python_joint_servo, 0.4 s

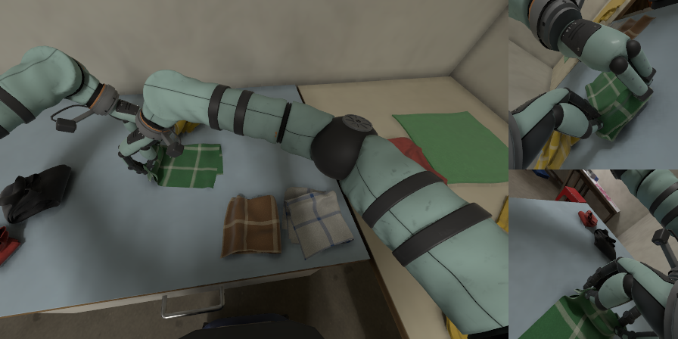R joints 100 11 -66 62 113 -69 -9, 520 201 175, -1 2 -100, -6 100 2, 0, tips 11 38 102, 20 45 104, 4 47 104. L joints 80 63 -57 78 140 -82 -37, 603 206 174, 0 -2 -100, -6 100 -2, 0, tips 14 -37 103, 17 -48 106, 5 -45 104. Torso joints 127. Base. Head -5 38. Camera 229 -5 565, 57 -7 -82, -8 -100 3
right.servo_j([1.737, 0.187, -1.145, 1.080, 1.979, -1.201, -0.158])
right.gripper.move(0.000)
right.move_thumb(0.011, 0.038, 0.102)
right.move_index(0.020, 0.045, 0.104)
right.move_middle(0.004, 0.047, 0.104)
left.servo_j([1.404, 1.101, -1.002, 1.367, 2.445, -1.433, -0.647])
left.gripper.move(0.000)
left.move_thumb(0.014, -0.037, 0.103)
left.move_index(0.017, -0.048, 0.106)
left.move_middle(0.005, -0.045, 0.104)
torso.move(0.127)
base.move(0.000, 0.000, 0.000)
head.move(-0.087, 0.664)

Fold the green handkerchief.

right.servo_j([1.711, 0.126, -1.160, 1.003, 1.949, -1.159, -0.212])
right.move_thumb(0.017, 0.060, 0.089)
right.move_index(0.017, 0.029, 0.095)
right.move_middle(0.004, 0.038, 0.100)
left.servo_j([1.349, 1.095, -0.992, 1.346, 2.427, -1.414, -0.707])
left.move_thumb(0.017, -0.064, 0.088)
left.move_index(0.016, -0.026, 0.095)
left.move_middle(0.004, -0.037, 0.100)
